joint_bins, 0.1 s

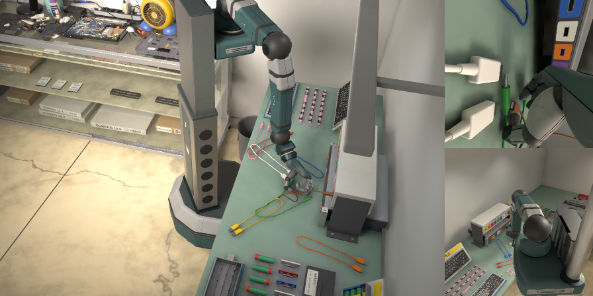R joints 82 86 86 -48 -59, 120 -598 1, -45 -55 -70, 78 -63 -1, 16, tips 17 25 106, 17 69 107, 6 44 74. Torso joints 858. Base. Camera -495 -1496 1255, 24 68 -69, 95 -33 0

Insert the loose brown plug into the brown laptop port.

128 128 128 128 128 27 128 128 128 128 127 128 128 128 128 128 128 128 128
